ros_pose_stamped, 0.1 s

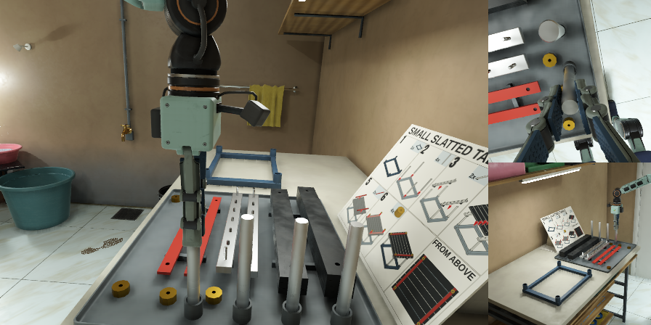R 634 76 153, 0 -1 -100, 1 -100 1, 18. Base. Camera 707 -302 362, -2 96 -28, 100 3 5
pose: {position: {x: 0.6336, y: 0.0761, z: 0.1532}, orientation: {x: 1.000, y: 0.005, z: 0.002, w: 0.003}}
gripper: {position: 0.0176}
base: {forward: 0.0000, left: 0.0000, turn_left: 0.000}

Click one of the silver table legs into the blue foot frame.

pose: {position: {x: 0.6336, y: 0.0761, z: 0.1696}, orientation: {x: 1.000, y: 0.005, z: 0.002, w: 0.003}}
gripper: {position: 0.0080}
